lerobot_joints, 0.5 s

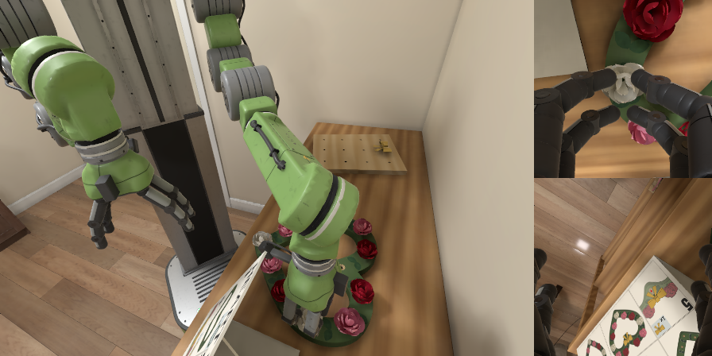R joints -16 -45 95 69 105 165 50, 389 -107 203, 1 1 -100, 31 95 1, 126, tips 18 -74 147, 18 74 147, -18 74 147, -18 -74 147. L joints -11 22 51 16 34 -107 -16, 608 94 68, 0 0 -100, -48 88 0, 12, tips 18 14 145, 18 -14 145, -18 -10 144, -18 12 145. Torso joints 732. Base. Camera 774 -41 512, -73 34 -58, 48 87 -8
{"right_j1.pos": -16.3, "right_j2.pos": -45.3, "right_j3.pos": 95.0, "right_j4.pos": 69.3, "right_j5.pos": 105.3, "right_j6.pos": 164.6, "right_j7.pos": 49.6, "right_grip.pos": 100, "right_thumb_x.pos": 18.4, "right_thumb_y.pos": -73.8, "right_thumb_z.pos": 146.7, "right_index_x.pos": 18.4, "right_index_y.pos": 73.7, "right_index_z.pos": 146.7, "right_middle_x.pos": -18.4, "right_middle_y.pos": 73.7, "right_middle_z.pos": 146.7, "right_ring_x.pos": -18.4, "right_ring_y.pos": -73.7, "right_ring_z.pos": 146.7, "left_j1.pos": -11.0, "left_j2.pos": 21.6, "left_j3.pos": 50.8, "left_j4.pos": 15.9, "left_j5.pos": 34.4, "left_j6.pos": -107.3, "left_j7.pos": -16.2, "left_grip.pos": 9, "left_thumb_x.pos": 18.3, "left_thumb_y.pos": 13.9, "left_thumb_z.pos": 145.3, "left_index_x.pos": 18.4, "left_index_y.pos": -13.6, "left_index_z.pos": 145.1, "left_middle_x.pos": -18.4, "left_middle_y.pos": -9.8, "left_middle_z.pos": 143.9, "left_ring_x.pos": -18.4, "left_ring_y.pos": 11.7, "left_ring_z.pos": 144.7, "t1.pos": 732.0, "forward.pos": 0.0, "left.pos": 0.0, "turn_left.pos": 0.0}

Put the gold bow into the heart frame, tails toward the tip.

{"right_j1.pos": -16.4, "right_j2.pos": -45.4, "right_j3.pos": 95.0, "right_j4.pos": 69.4, "right_j5.pos": 105.2, "right_j6.pos": 164.6, "right_j7.pos": 49.6, "right_grip.pos": 100, "right_thumb_x.pos": 18.4, "right_thumb_y.pos": -73.8, "right_thumb_z.pos": 146.7, "right_index_x.pos": 18.4, "right_index_y.pos": 73.6, "right_index_z.pos": 146.7, "right_middle_x.pos": -18.4, "right_middle_y.pos": 73.6, "right_middle_z.pos": 146.7, "right_ring_x.pos": -18.4, "right_ring_y.pos": -73.6, "right_ring_z.pos": 146.7, "left_j1.pos": -3.2, "left_j2.pos": 2.0, "left_j3.pos": 75.2, "left_j4.pos": 18.6, "left_j5.pos": 40.3, "left_j6.pos": -118.4, "left_j7.pos": -4.5, "left_grip.pos": 24, "left_thumb_x.pos": 18.3, "left_thumb_y.pos": 22.9, "left_thumb_z.pos": 147.3, "left_index_x.pos": 18.4, "left_index_y.pos": -22.6, "left_index_z.pos": 147.1, "left_middle_x.pos": -18.4, "left_middle_y.pos": -22.8, "left_middle_z.pos": 146.9, "left_ring_x.pos": -18.4, "left_ring_y.pos": 22.7, "left_ring_z.pos": 146.7, "t1.pos": 732.6, "forward.pos": 0.0, "left.pos": 0.0, "turn_left.pos": 0.0}
